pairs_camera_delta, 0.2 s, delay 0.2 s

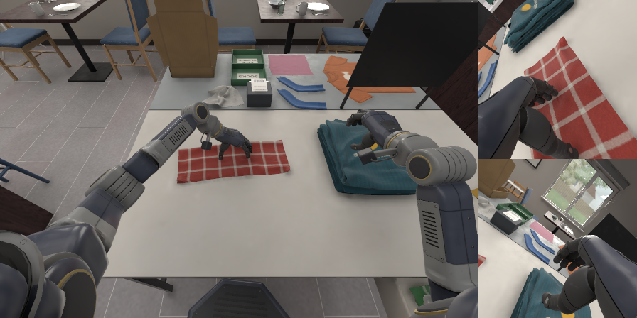R 329 -71 573, -2 14 99, -5 -99 14, 52, tips 15 13 124, 21 80 125, 4 80 125, -13 81 122, -28 83 109. L -17 -11 776, 1 61 79, -99 10 -6, 92, tips 15 7 124, 21 -100 125, 4 -100 125, -13 -100 122, -27 -96 106. Base. Head 5 52. Camera 1431, 0 -61 -79

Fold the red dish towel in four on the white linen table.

R: position x=+0 y=+0 z=+0 thumb thumb_x=+0 thumb_y=+0 thumb_z=+0 index index_x=+0 index_y=+0 index_z=+0 middle middle_x=+0 middle_y=+0 middle_z=+0 ring ring_x=+0 ring_y=+0 ring_z=+0 little little_x=+0 little_y=+0 little_z=+0 | L: position x=-1 y=+6 z=+10 rotation rx=-0.1 ry=-0.4 rz=+0.3 thumb thumb_x=+0 thumb_y=+0 thumb_z=+0 index index_x=+0 index_y=+1 index_z=+0 middle middle_x=+0 middle_y=+0 middle_z=+0 ring ring_x=+0 ring_y=+1 ring_z=+0 little little_x=-1 little_y=-3 little_z=-2
